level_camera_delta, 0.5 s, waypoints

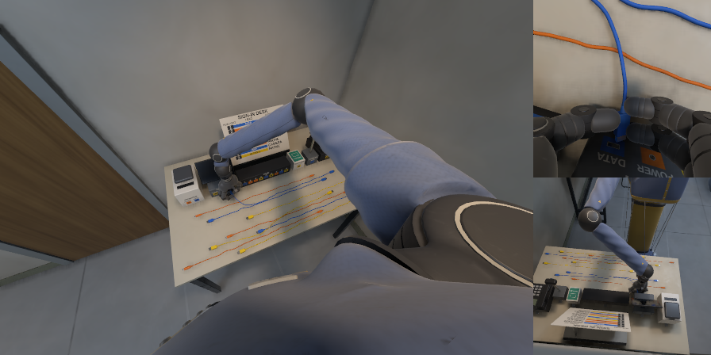R -209 922 581, 1 100 7, -79 5 -61, 4, tips 0 -14 157, 15 11 159, -15 15 160. Base. Camera 937, 0 79 61, 100 0 0

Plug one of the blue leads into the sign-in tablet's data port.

R500467499500500500496t500514491i500488493m500486493
